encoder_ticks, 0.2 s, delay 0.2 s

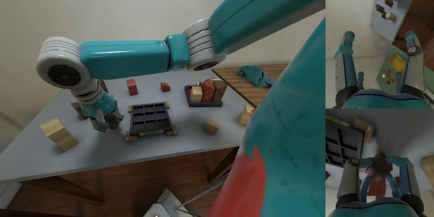R joints 46 22 -60 92 37 -98 38, 438 -112 70, 18 -15 -97, 87 49 9, 35, tips 0 -25 122, 25 0 122, 0 24 122, -25 0 122. L joints -13 42 62 139 -73 94 -132, 265 404 393, 65 -55 -52, -75 -55 -36, 126, tips 0 73 123, 73 0 123, 0 -73 123, -73 0 123. Torso joints 514. Base. Head -46 43. Camera 134 -59 353, 51 -53 -68, -72 -70 0
2576,2296,1361,3096,2470,938,2483,35,0,-25,122,25,0,122,0,24,122,-25,0,122,1900,2524,2752,3635,1214,3122,542,126,0,73,123,73,0,123,0,-73,123,-73,0,123,514,0,0,2048,1527,2536

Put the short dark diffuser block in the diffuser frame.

2448,2529,1343,3443,2358,1038,2462,21,0,1,107,-11,0,99,0,-11,100,10,0,100,1900,2523,2751,3634,1214,3122,542,126,0,73,123,73,0,123,0,-73,123,-73,0,123,514,0,0,2048,1527,2537
